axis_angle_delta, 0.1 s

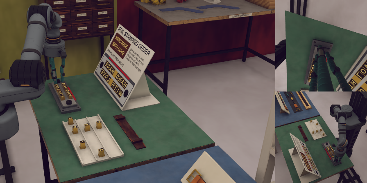R 402 442 34, 0 -1 -100, 54 84 -1, 33. Base. Camera 80 -1230 853, 37 81 -47, 91 -40 2

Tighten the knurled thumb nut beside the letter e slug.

position: 0.1 -0.1 0.0; rotation: 0.00 0.00 1.00 29.5
base: 0.0 0.0 0.0
